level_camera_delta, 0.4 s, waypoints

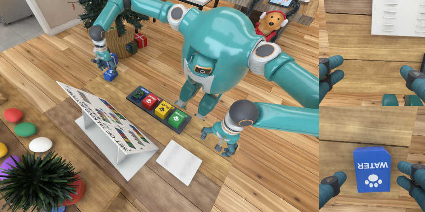R -291 652 721, 0 100 0, -87 1 49, 72, tips 0 -45 145, 12 44 147, -12 44 147. L 241 578 227, -1 100 0, -80 -1 61, 80, tips 0 49 146, 12 -48 146, -12 -48 147. Base. Camera 711, 3 82 58, 100 -4 0

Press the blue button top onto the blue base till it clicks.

R502509504500500500501t500500500i500501500m500501500 L500500500500500500501t500500500i500499500m500499500 B500500500
